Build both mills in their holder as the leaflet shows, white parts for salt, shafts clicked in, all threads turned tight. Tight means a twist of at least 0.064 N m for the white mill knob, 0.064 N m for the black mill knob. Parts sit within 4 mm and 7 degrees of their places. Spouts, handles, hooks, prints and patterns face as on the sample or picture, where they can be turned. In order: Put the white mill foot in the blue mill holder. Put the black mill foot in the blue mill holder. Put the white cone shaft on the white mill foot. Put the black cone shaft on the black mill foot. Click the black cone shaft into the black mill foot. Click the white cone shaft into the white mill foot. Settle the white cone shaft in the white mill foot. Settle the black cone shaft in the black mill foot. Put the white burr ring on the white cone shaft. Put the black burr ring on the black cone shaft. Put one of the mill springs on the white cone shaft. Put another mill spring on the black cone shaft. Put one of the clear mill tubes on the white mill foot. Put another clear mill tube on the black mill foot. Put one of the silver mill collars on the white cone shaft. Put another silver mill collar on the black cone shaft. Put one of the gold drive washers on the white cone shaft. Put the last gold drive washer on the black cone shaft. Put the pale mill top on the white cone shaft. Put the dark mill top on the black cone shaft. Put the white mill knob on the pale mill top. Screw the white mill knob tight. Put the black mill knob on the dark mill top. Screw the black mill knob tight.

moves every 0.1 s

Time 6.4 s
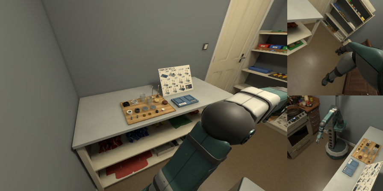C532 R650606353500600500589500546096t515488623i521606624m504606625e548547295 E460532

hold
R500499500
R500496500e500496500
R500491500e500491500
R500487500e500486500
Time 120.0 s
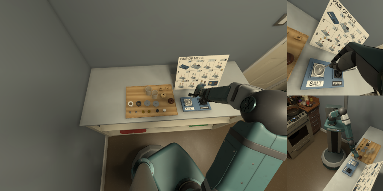C562 R595680348500600500535500594000t515538624i516554626m506544566e570557271 E562562

hold
R500498500
hold
hold
R500501499
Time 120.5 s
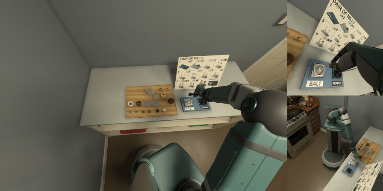C562 R595680348500600500535500594000t515538624i516554626m506545565e570556270 E562562

R500502500
R500503500
R500503500
hold
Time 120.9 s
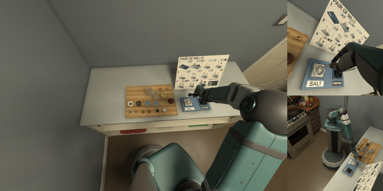C562 R595681348500600500535500594000t515538625i516554626m506545565e570557271 E562562

hold
hold
R500501500
R500502500
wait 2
Rt501505498i501495498
Rt500502499i500498499
Rt500499500i500501500
Rt500497500i500504500
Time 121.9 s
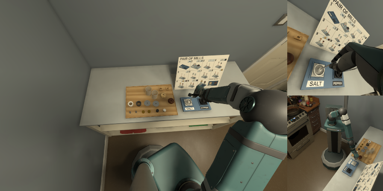C562 R595681348500600500535500594000t515536624i516555626m506545565e571557271 E562562

Rt500495500i499505500
Rt500491500i499511500m500500502
Rt500494500i499508500m500497505
Rt500497500m500498505
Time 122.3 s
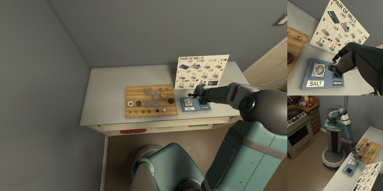C562 R595682348500600500535500594010t515529624i515564625m506543568e571558271 E562562

Rm500500503
Rm500500502
R500499500m500500502
R500493500m500499503
R500485499m500500502
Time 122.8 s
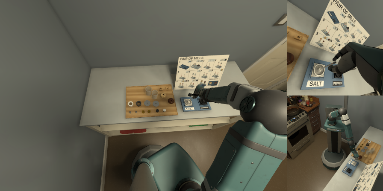C562 R595681348500600500535500594010t515529624i515565625m506543571e570557271 E562562

R500476499m500500502
R504471500500501500500m500501502
R517476501500503500500
R531486502500506500500
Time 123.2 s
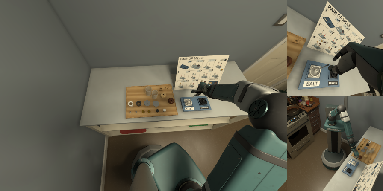C562 R598670348500600500537500593010t515529624i515565625m506543573e570552266 E562562

R541494503500507500500
R545498503500507500500
R545499502500507500500
R543499501500507500500
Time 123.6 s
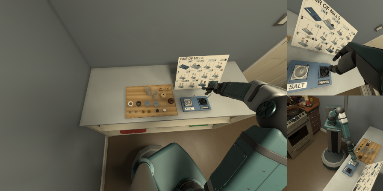C562 R615669350500600500546500589010t515529624i515565625m506543574e577555266 E562562

R536499501500505500500
R526500500500504500500
R515499500
R508499499
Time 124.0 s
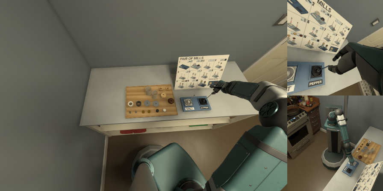C562 R626669350499600500552501586010t515529624i515565625m506543574e581558266 E562562

hold
hold
hold
R500500500
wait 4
R500499500
hold
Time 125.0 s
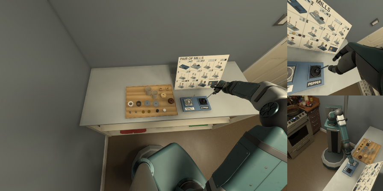C562 R627668350500600500552500586010t515529624i515565625m506543574e582558266 E562562

hold
hold
R501506500t500503499i500498499
R501513500t501507498i501494498m500500499
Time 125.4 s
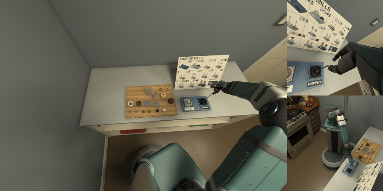C562 R627670351500600500552500586008t515530624i515564625m506543574e582559267 E562562

R501518500t500502500i500498500m500500501
R501520499t500505499i500495499m500500499
R501520499t500508498i501492498m500500497
R501518500501500500500t500497501i500502501m500500501
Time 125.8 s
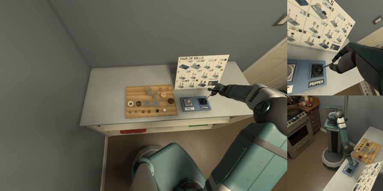C562 R628678350500600500552500586000t516537623i516557623m506543572e584563270 E562562

R500513500t500501500i500500501m500500501
R500508500t500494502i499506502m500500502
R500503499500500500500
hold
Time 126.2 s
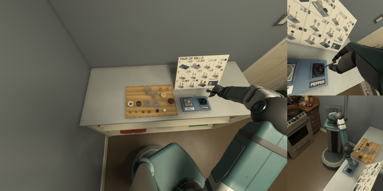C562 R628681350500600500552500586005t515532624i516562625m507543574e584565271 E562562

R500500500m500500501
hold
Rt499506500i500495500
hold
Rt500506500i501495500
Rt501505500i501494500
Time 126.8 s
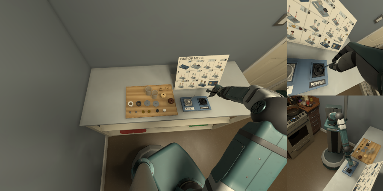C562 R628681350500600500552500586000t515537625i516558626m507543575e584565271 E562562

Rt500505500
Rt500501500i500494500
Rt500504498i500496498m500500499
Rt501508497i501493497m500500497
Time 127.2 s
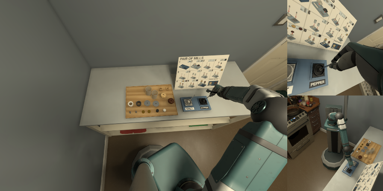C562 R628681350500600500552500586000t515537625i516555626m507543574e584565271 E562562

hold
Rt501509498i501493498m500500497
Rm500500497
Ri501492498m500500497
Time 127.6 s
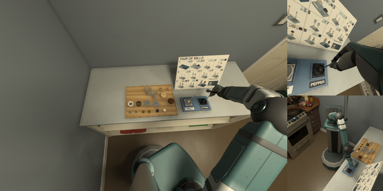C562 R628681350500600500552500586000t515539625i516555626m507543570e584565271 E562562

hold
Rm500500497
R500499500
R500497500
R500496500m500501498
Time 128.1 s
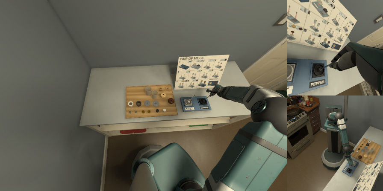C562 R628681350500600500552500586000t515539625i516555626m507543567e584565271 E562562

R500496499
hold
hold
R500500500
hold
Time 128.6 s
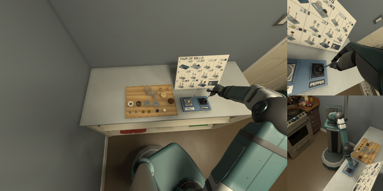C562 R628680350500600500552500586000t515539625i516555626m507544565e584564270 E562562

hold
R500501500
R500503500
R500503500
R500503500
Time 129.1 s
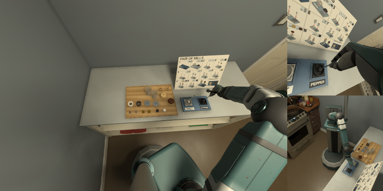C562 R628681350500600500552500586000t515539625i516555626m507544565e584565271 E562562

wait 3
Rt501504499i501496499
Rt500501500i500501500
Rt500498500i500502500
Rt500496500i499504500
Rt500490499i499510499m500500502
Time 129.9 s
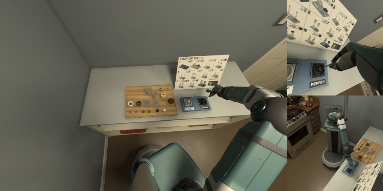C562 R628681350500600500552500586000t515537625i516557626m507544565e584565271 E562562

Rt500478499i499521499m500499505
Rt500474499i499526499
Rt500480500i500519500m500501504
Rt500490500m500500504
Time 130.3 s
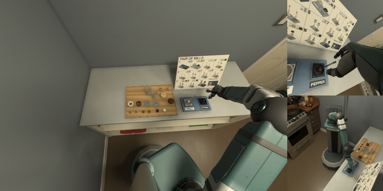C562 R628681350500600500552500586035t515513624i515582625m507544570e584565271 E562562

hold
Rm500499503
hold
R500496500
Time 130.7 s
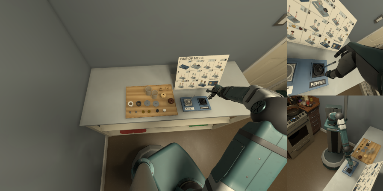C562 R628681350500600500552500586039t515510625i515584626m507543574e584565271 E562562

R500489500
R495480499
R486473498500499501500
R472475498501498501500
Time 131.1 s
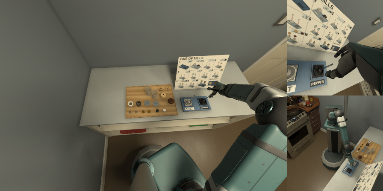C562 R624672350499600501551500586039t515510625i515584626m507543574e582560268 E562562

R456486499502497502500
R446496499502496503500
R442500498502495503500
R442502498502495503500
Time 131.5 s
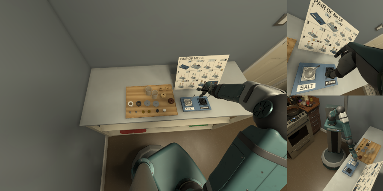C562 R602670349496600504546499589039t515510625i515584626m507543574e573553266 E562562

R442505498502495503500
R442508499502494503500
R441511499502494504500
R442512499501494504500
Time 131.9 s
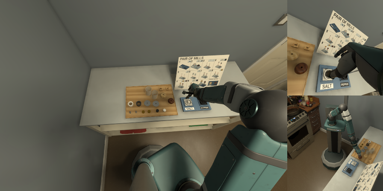C562 R578674348491599506538498592039t515510625i515584626m507543574e564551267 E562562

R442512498501494504500
R442512498502493504500
R442513498502493504500
R442513498501493504500
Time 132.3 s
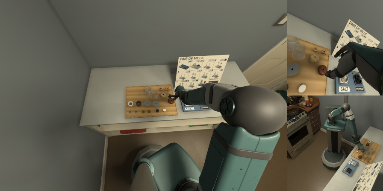C562 R554679346485599507529498596039t515510625i515584626m507543574e554552270 E562562

R442513499501493504500
R442512499501493504500
R442513498500492504500
R442512498500492504500
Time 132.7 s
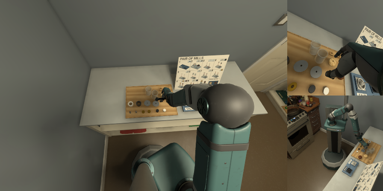C562 R531685345480598505519498598039t515510625i515584626m507543574e544555273 E562562

R442512498501493504500
R442512498501493504500
R442513498500493504500
R442512498500493504500
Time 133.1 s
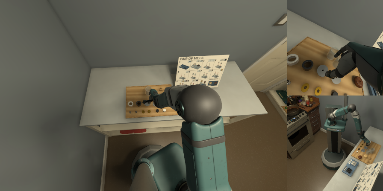C562 R507690344474597503509499600039t515510625i515584626m507543574e533560276 E562562

R442513497500494504500
R442512497500494504500
R443512498500494504500
R447512498500495504500
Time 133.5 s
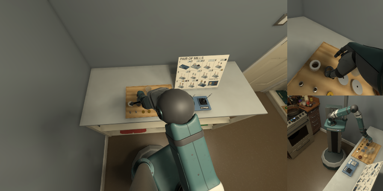C562 R483695343469595500499500600039t515510625i515584626m507543574e521567277 E562562

R453513498500495504500
R465512498
R481511499500498502500
R493508499
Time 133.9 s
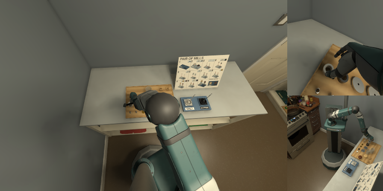C562 R471700343466594498495500600039t515510625i515584626m507543574e513574278 E562562

hold
R499500500500500500500
hold
hold
hold
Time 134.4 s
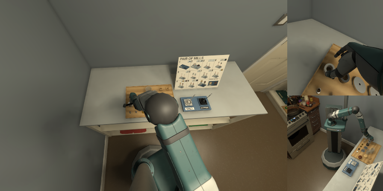C562 R471701343466594498495500600039t515510625i515584626m507543574e513575278 E562562

R501506499
R501514499
R500522500
R500525500
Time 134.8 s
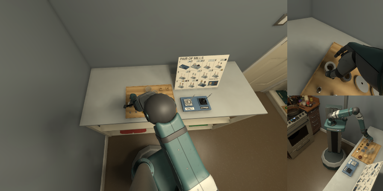C562 R471706342466594498495500600039t515510625i515584626m507543574e512579280 E562562

R500520500
R501512500
hold
hold
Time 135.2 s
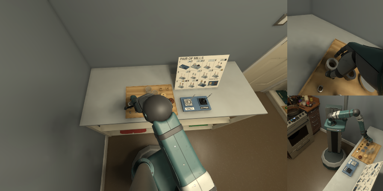C562 R471712342466594498495500600039t515510625i515584626m507543574e511584281 E562562

R500500500
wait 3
Rt500504500i500496500
hold
Rt500504500i500495500
Rt500504500i500495500
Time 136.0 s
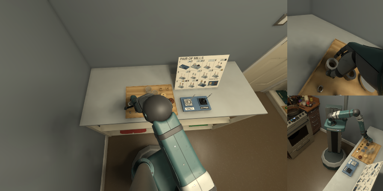C562 R471712343466594498495500600034t515513625i515580626m507543574e511584281 E562562

Ri500495500
Rt500503500i500495500
Rt500504500i500495500
Rt500504500i500494500
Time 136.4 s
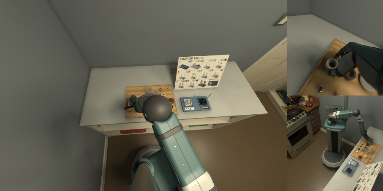C562 R471712343466594498495500600027t515516625i515574626m507543574e511584281 E562562

Rt500500499i500499500
Rt500504499i500495499m500500499
Rt501508499i501492498m500500497
Rt501512499i501489498
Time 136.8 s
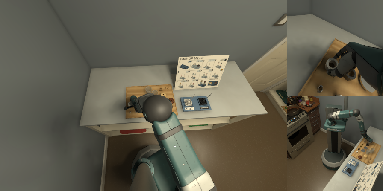C562 R471712342466594498495500600026t515517624i515573625m507543572e511584281 E562562

R500496500m500500497
R500489500t501512498i501489498m500500497
R505481500500501500500m500500497
R515474499500502500500m500500497
